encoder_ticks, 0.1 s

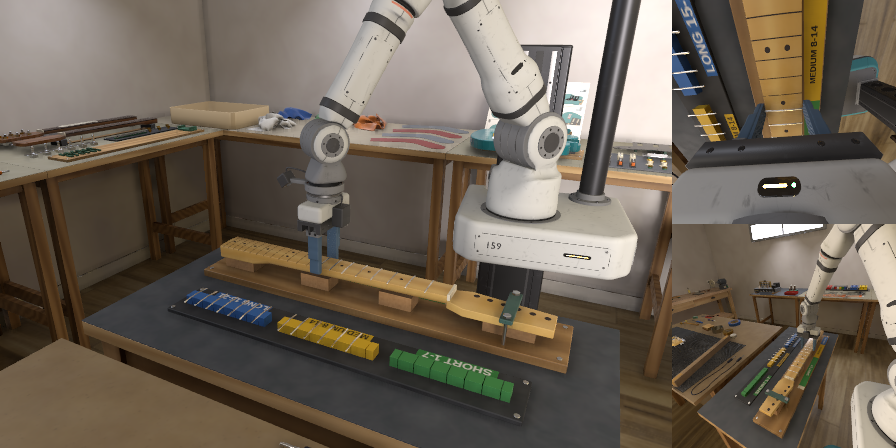R joints 46 31 118 0 31 -129, 378 -333 66, 1 0 -100, -99 14 -1, 54. Torso joints 542. Base. Camera 1168 -18 456, -88 -32 -35, -35 94 0
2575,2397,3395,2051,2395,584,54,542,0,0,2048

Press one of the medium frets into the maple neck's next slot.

2574,2394,3396,2051,2399,585,44,543,0,0,2048
